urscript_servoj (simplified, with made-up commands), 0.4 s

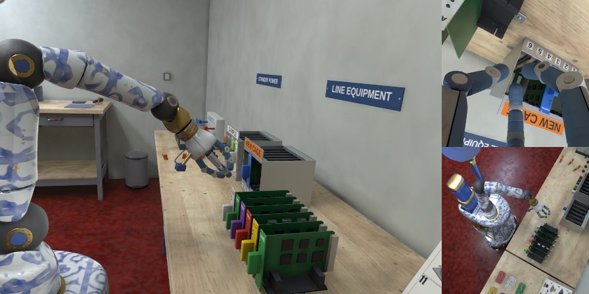R joints -18 -1 6 114 -34 30 -42, 549 134 143, 69 -1 -72, 2 100 0, 18, tips 0 -17 147, 15 8 147, -14 9 146. Torso joints 417. Base. Camera 313 -689 432, 25 94 -25, 97 -24 5
servoj([-0.3103, -0.0169, 0.0966, 1.9819, -0.5858, 0.5317, -0.7346])
rq_move(223)
set_thumb([0.000, -0.017, 0.147])
set_index([0.015, 0.008, 0.147])
set_middle([-0.014, 0.009, 0.146])
set_torso([0.417])
set_base([0.000, 0.000, 0.0000])

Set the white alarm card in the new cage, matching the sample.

servoj([-0.2435, -0.0993, -0.0450, 1.9575, -0.2318, 0.6439, -1.2124])
rq_move(222)
set_thumb([0.000, -0.018, 0.147])
set_index([0.014, 0.009, 0.147])
set_base([0.000, 0.000, -0.0001])
